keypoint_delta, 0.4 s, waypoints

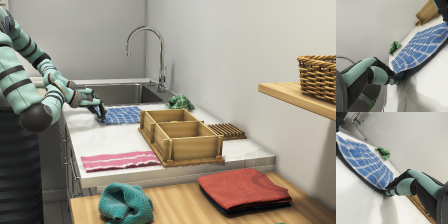R -249 423 1378, 40 91 14, 86 -42 31, 0, tips 13 37 105, 19 45 106, 3 40 106. L -314 423 1557, 39 91 15, -85 42 -30, 0, tips 12 -34 106, 17 -44 106, 4 -42 105. Base. Camera 443, 1 27 96, 100 -3 0

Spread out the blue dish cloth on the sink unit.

R499501499488506496515492506t500486499i499512499m500515500 L500500500485507495515492505t500514499i500488500m500487500 B500500500
